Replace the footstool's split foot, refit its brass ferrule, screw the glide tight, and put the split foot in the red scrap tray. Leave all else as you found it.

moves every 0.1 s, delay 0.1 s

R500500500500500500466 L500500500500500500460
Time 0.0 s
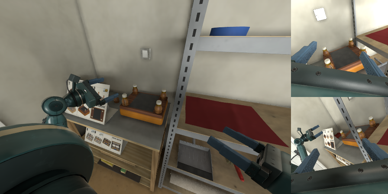C532 R551561293443508582579531552110e597608196 L455556357560507580571542443110e428616275 E532532

R501503500500500499500 L502500499501501500460
R502507500499499498500 L505501498501502501460
R504515500498498496500 L512503495502504503462
R506524500498497494500 L519504492504507504500
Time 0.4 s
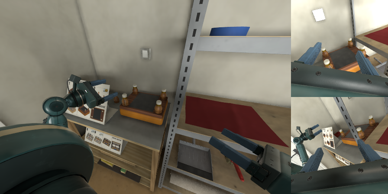C532 R552563293443509581580530553083e598608195 L456556356561507579569544442084e428616274 E532532

R507534499497496492500 L526505489506510505500
R509542498495495489500 L531506486508513507500
R509547496494495487500 L535507484509514508500
R509549494494494486500 L536508483508515508500
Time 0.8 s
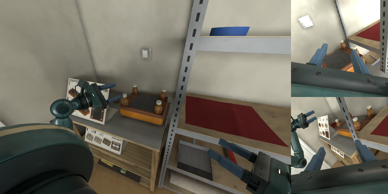C532 R555578293440522577580522556076e600606188 L468559352573506569555555437060e429617272 E532532

R508549492494494486500 L536508482508515508500
R507549490494493486500 L536508481509515508500
R505548488494494486500 L535508481509514508500
R504547485494494486500 L535508481508514508500
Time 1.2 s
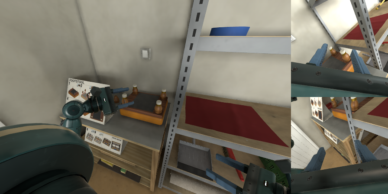C532 R558599289439540568577511562076e602602182 L483562344585507553534569436060e430618271 E532532

R502541485495494487500 L535508481508515509500e501499509
R502533487496495489500 L534508480509515509500
R501524490496497492500 L534508480509515508500
R501515493497498495500 L534508479508515508500
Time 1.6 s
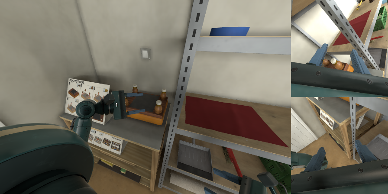C532 R559615283442555561573502568076e603600177 L499565336593513535511580440060e430617274 E532532

R500508496499499497500 L533508479508514508500
L533509479508514508500
L533508478508514508500
L533508479508514508500
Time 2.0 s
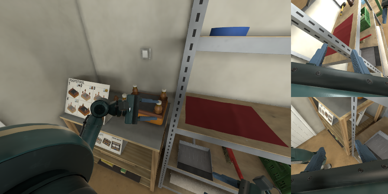C532 R559618282444558559573500569076e603599176 L513569328596522517489586450060e430616281 E532532

L533508478509515508500e514495525
L532508478509515508500
R500500500 L532508477508514508500
L532508477508514509500
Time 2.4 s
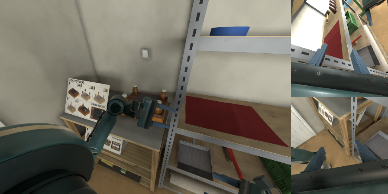C532 R559618282444558559573500569076e603599176 L528572318595532500469589466060e435613291 E532532

L532508477508514508500
L532508476509514508500
L531508476509514508500
L530507477508514508500
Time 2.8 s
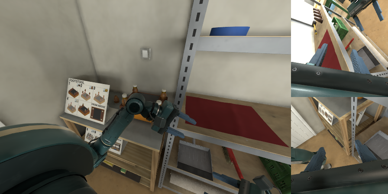C532 R559618282444558559573500569076e603599176 L542576308588545485453587486060e445609302 E532532

L527507479507513507500
L524506481506511506500
L518504486505508505500
L511502492503505503500
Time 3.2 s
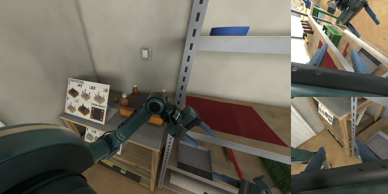C532 R559618282444558559573500569076e603599176 L553578300579555475443582503060e458604309 E532532

L505501496501503501500
hold
L500500499500500500500
hold
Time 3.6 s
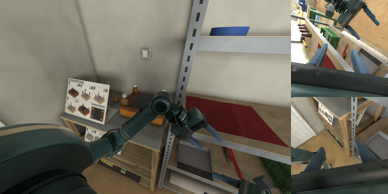C532 R559618282444558559573500569076e603599176 L556579298577557474442581507060e462603310 E532532

hold
hold
B500503500
B500506500
B501508500
